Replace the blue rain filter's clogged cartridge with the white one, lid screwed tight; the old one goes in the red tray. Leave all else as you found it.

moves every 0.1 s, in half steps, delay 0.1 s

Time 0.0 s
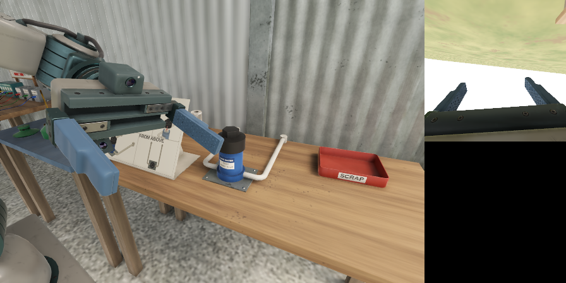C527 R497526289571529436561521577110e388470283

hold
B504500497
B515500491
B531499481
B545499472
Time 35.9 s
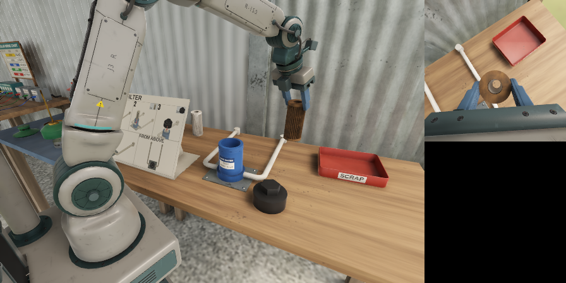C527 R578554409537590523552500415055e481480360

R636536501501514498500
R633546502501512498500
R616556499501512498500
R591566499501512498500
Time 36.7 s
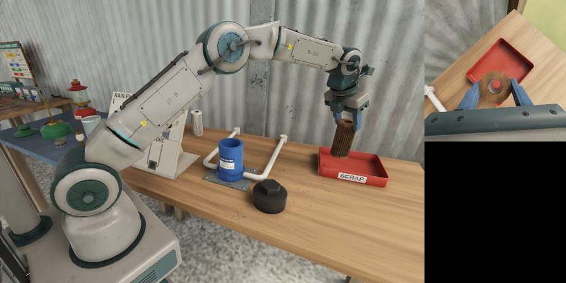C527 R616574409541590517540500408055e510508369

R500502500500502500500
hold
hold
hold
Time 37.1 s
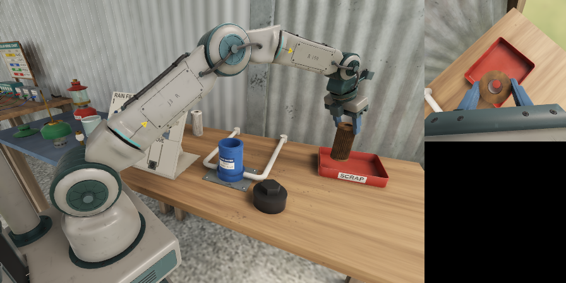C527 R616575409541590517539500408055e510508369

hold
R500520500
R500542500
R500558500
R500552500
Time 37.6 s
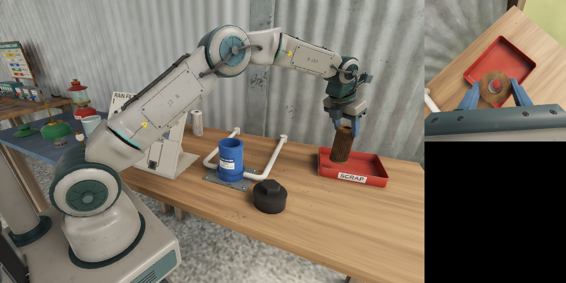C527 R616581409541590517539500408055e511509370

R500540500
R500528500
hold
hold
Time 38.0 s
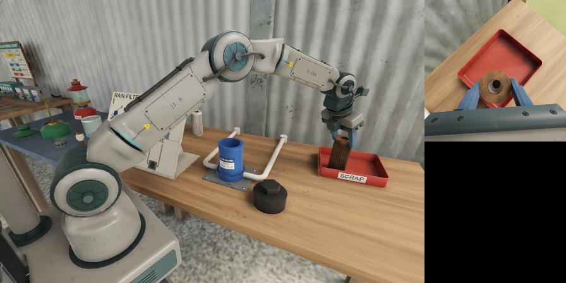C527 R616588409541590517539500408055e512511370

R500500500
hold
hold
R500502500
R500504500
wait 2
R500502500502500501525
R500496500
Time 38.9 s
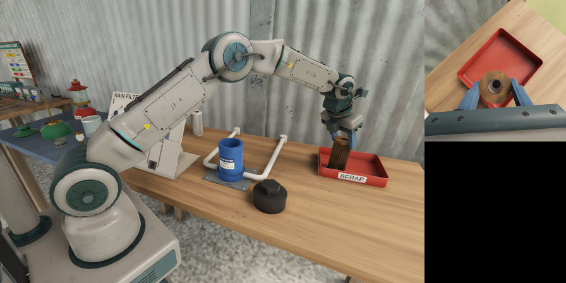C527 R616589409541590517539500408060e512511370

R500476500
R495454502500498500500
R474442515500492500500
R449444536497488501500
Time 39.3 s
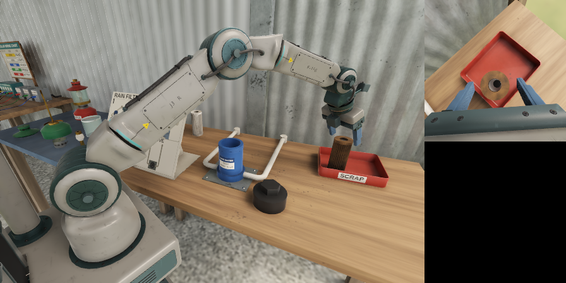C527 R614581410540590518541500409080e510508370

R417456560496482503500
R395470577496478503500
R384482585498478504500
R381488586498478504503
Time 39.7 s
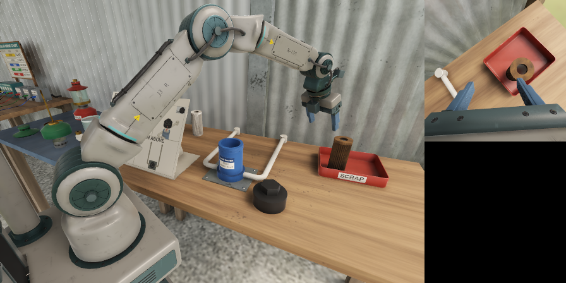C527 R595574424536591522553499415080e498497373

R382494584498478504500
R383496582498478504500
R383496582498478504500
R380498583498476504500
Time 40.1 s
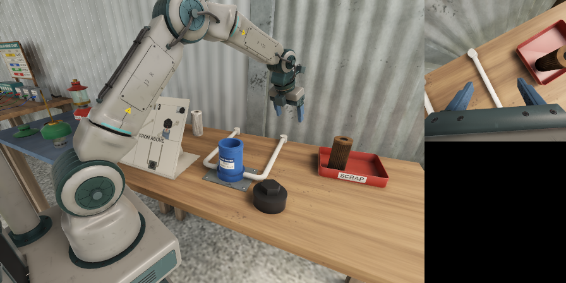C527 R571573441531591526565499424083e486490376

R380498583499476502500
R382496584499476502500
R382496584499478502500
R383496582499478502500
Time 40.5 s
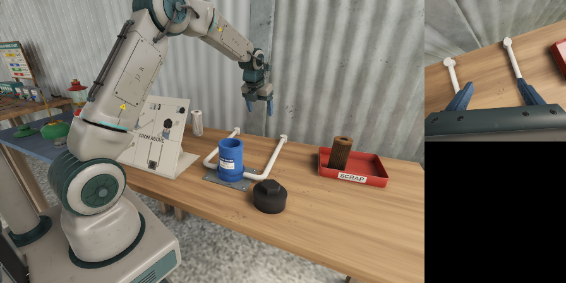C527 R547572458525592530577499436083e476486379

R383498582502478501500
R382498584502476501500
R382496584502476501500
R382496584500478500503
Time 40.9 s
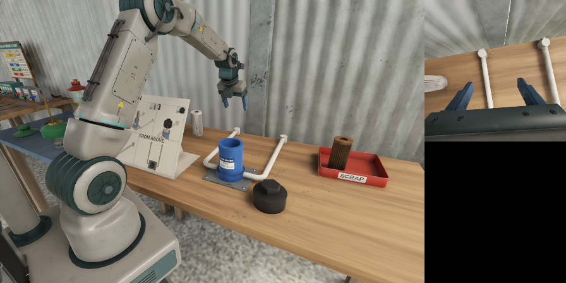C527 R523572475520592534586500450083e469486384

R383498582503478499500
R383500582503478499500
R383502582503478499500
R386508579503478499500
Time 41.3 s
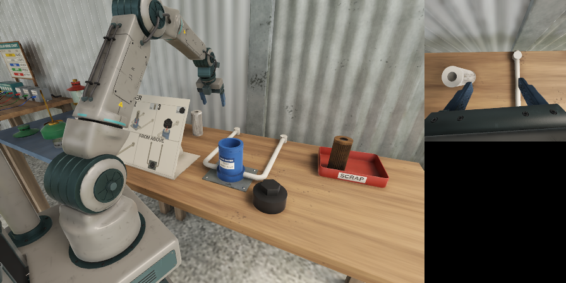C527 R499572492515591538593500463086e461488391

R401518569503480499500
R421524557503484499500
R448528538503488499500
R473528520503492499500
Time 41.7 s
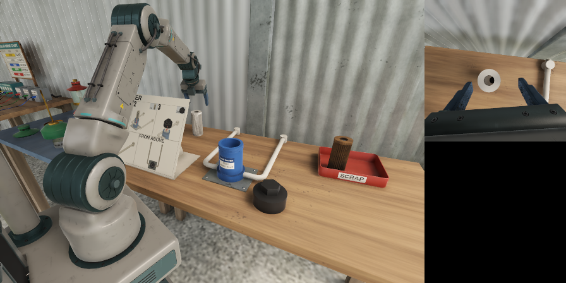C527 R482577504511591541597500475086e457494399

R493518505
hold
R500500500
hold
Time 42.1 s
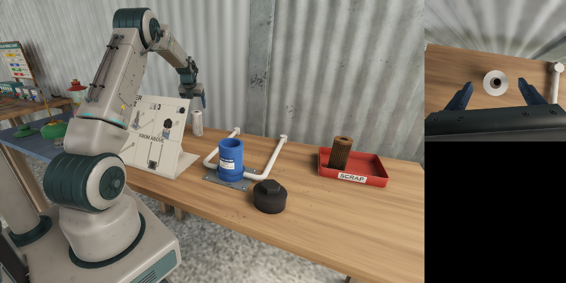C527 R481579505510590542597500476086e457494399

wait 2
R501522503500500500497
R502544505
R503556506500500500497
R504544505
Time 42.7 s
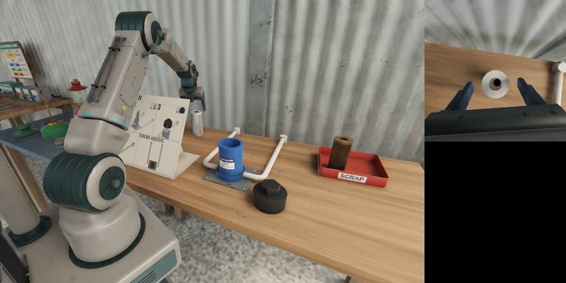C527 R481586506510590542597500476080e458497402

R501526503
hold
hold
R501498498
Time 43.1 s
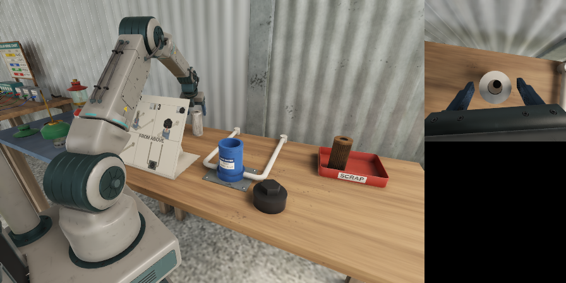C527 R481589506510590542597500476080e458498403

hold
hold
R501500498500500500466
hold
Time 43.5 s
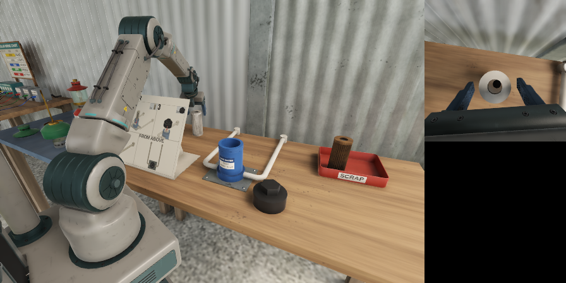C527 R481589506510590542597500476063e458498403

hold
hold
R500488500
R500468500
R503438495500502500500
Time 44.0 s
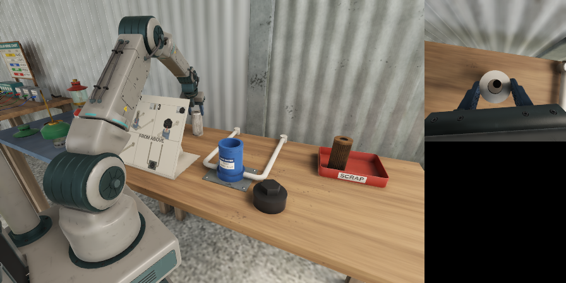C527 R481588506510590542597500476055e458497402

R508412481500508500500
R517400457500514500500
R527406426500516500500
R535424401500518500500
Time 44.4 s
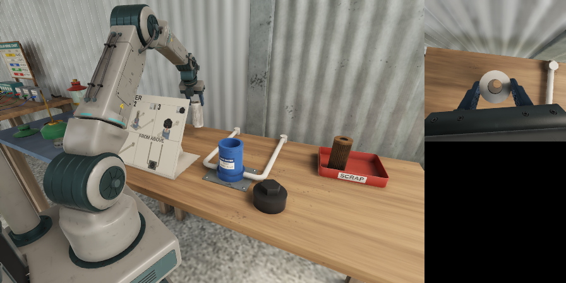C527 R483571500513590541595500470055e455488392

R543440387499520502500
R544452381499520502500
R546462377498520499500
R547468375498520499500
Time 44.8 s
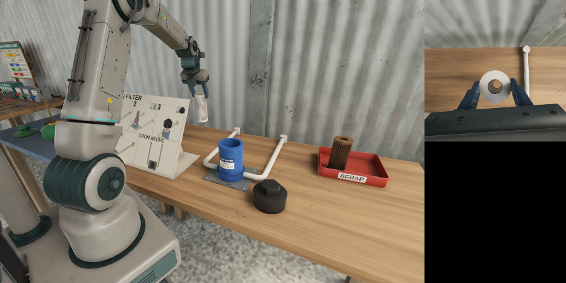C527 R492559477518590539590501457055e453476373

R547472375498520499500
R547474375499518502500
R548472374500518500500
R548474374498520499500
